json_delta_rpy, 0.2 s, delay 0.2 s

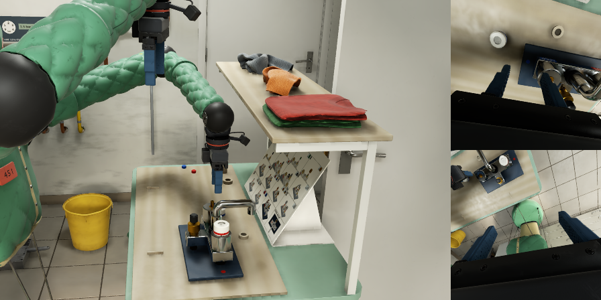R 538 -97 1376, 0 0 -100, 0 -100 0, 110. L 668 188 991, 0 -1 -100, 18 -98 1, 54. Camera 713 -1147 1593, -2 94 -35, 100 3 3

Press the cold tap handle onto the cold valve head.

{"right": {"position": {"x": 0.1, "y": 0.4, "z": 0.0}}, "left": {"position": {"x": 2.4, "y": 25.8, "z": -34.0}}}
